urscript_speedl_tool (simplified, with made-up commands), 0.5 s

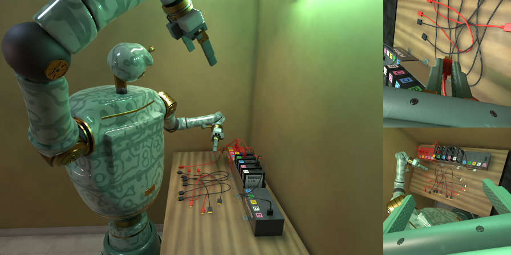R 25 9 628, 39 78 49, 46 29 -84, 110. L 121 550 1120, -15 70 -69, -6 70 72, 15. Base. Camera 700, -1 34 94, 100 2 0

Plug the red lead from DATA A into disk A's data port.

right: speedl(in_tool([0.000, 0.000, 0.000, 0.00, 0.00, 0.00]), a=5)
right: rq_move(0)
left: speedl(in_tool([-0.027, -0.051, -0.046, -0.11, -0.04, 0.71]), a=5)
left: rq_move(255)
set_base([0.000, 0.000, 0.000])
